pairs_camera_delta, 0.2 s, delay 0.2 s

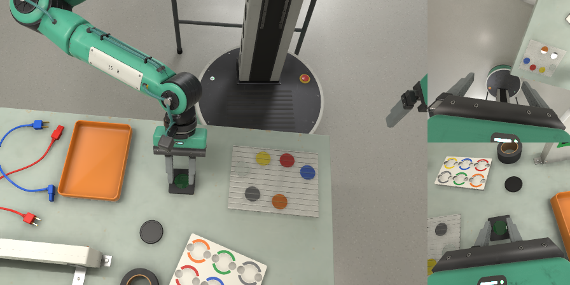R -75 80 853, -4 86 51, -100 -6 2, 36. L 380 -41 669, 0 39 92, -100 0 0, 110. Camera 858, 1 -39 -92

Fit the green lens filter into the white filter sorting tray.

R: position x=+1 y=+5 z=+12 rotation rx=+0.0 ry=-0.1 rz=-0.2 | L: position x=+0 y=+0 z=+0 rotation rx=-0.1 ry=-0.1 rz=+0.0
